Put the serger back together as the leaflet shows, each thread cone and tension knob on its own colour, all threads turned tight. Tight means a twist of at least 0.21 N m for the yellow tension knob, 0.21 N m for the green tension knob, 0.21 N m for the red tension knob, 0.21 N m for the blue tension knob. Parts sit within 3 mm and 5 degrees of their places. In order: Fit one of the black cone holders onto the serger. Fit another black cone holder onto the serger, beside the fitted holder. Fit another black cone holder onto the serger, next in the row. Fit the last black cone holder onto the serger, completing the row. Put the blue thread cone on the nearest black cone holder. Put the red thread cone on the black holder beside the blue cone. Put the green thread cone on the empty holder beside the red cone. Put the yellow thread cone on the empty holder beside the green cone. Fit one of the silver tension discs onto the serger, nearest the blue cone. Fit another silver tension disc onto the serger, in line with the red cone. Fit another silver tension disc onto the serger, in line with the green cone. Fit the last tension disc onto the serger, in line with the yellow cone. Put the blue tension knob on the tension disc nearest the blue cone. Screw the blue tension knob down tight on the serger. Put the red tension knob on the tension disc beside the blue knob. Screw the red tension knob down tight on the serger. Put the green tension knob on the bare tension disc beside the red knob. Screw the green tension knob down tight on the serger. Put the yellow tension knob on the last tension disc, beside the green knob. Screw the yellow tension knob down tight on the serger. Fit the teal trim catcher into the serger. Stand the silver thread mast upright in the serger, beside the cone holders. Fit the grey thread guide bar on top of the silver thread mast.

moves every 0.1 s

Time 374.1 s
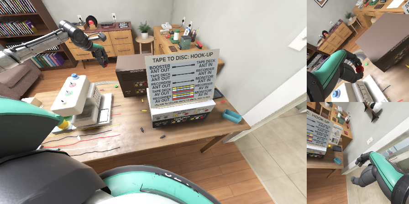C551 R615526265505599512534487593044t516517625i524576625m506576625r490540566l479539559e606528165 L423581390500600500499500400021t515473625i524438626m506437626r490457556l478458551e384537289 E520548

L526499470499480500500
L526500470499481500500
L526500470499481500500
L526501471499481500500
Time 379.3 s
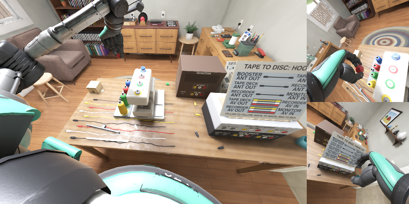C551 R615526265505599512534487593044t516517625i524576625m506576625r490540566l479539559e606528165 L455559373500600500569500428021t515473624i524438626m506437626r490457556l478458551e406534311 E520548

L531498517501482500500e540469521
L528506516501483500500e539479517
L524516514501485500500e536492514
L521528512501488500500e530495510
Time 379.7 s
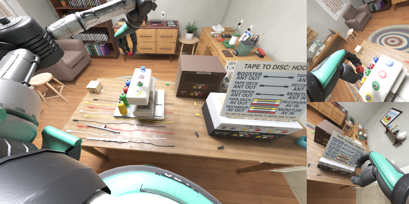C551 R615526265505599512534487593044t516517625i524576625m506576625r490540566l479539559e606527165 L467560380500600500585500448021t515473624i524438626m506437626r490457556l478458551e422525319 E520548

L516541510500490500500e523498506
L513545508500492500500e521506506
L511543506500494500500e518513505
L508535504500495500500
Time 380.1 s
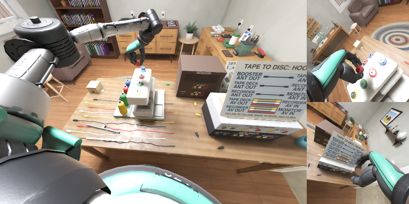C551 R615526265505599512534487593044t516517625i524576625m506576625r490540566l479539559e606528165 L474579385499600500592501461021t515473624i524438626m506437626r490457556l478458551e432527321 E520548

L505522504501496500500
L503512502
hold
hold
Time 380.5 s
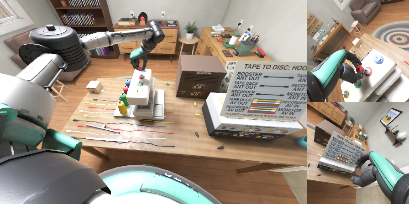C551 R615526265505599512534487593044t516517625i524576625m506576625r490540566l479539559e606528165 L476586386499600500593501464021t515473624i524438626m506437626r490457556l478458551e435530322 E520548

hold
hold
L501502501
L501505502501500502500
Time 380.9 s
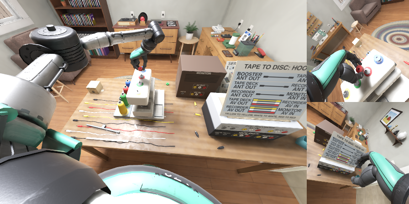C551 R615526265505599512534487593044t516517625i524576625m506576625r490540566l479539559e606528165 L476586386499600501593501464021t515473624i524438626m506437626r490457556l478458551e435531322 E520548

L502509502
L502511502501500502500
L501511501
L500509501
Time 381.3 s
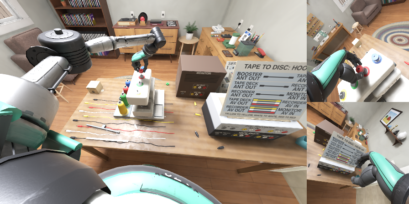C551 R615526265505599512534487593044t516517625i524576625m506576625r490540566l479539559e606528165 L476591387496600502593504464021t515473624i524438626m506437626r490457556l478458551e437533322 E520548

hold
hold
hold
hold
L500501499500500501500
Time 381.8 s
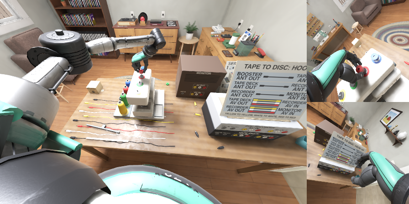C551 R615526265505599512534487593044t516517625i524576625m506576625r490540566l479539559e606528165 L476591387496600502593504464021t515473624i524438626m506437626r490457556l478458551e437533322 E520548

L500503499500500502500
L500505499500500502500
L499505500t501483495m499511495
L499506500
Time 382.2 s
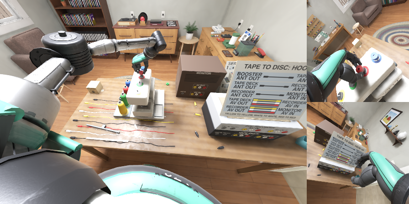C551 R615526265505599512534487593044t516517625i524576625m506576625r490540566l479539559e606528165 L476593387494600502593506464021t515473624i524438626m506437625r490457556l478458551e438534322 E520548

L500506500
L500506500
L500504500
L500502500
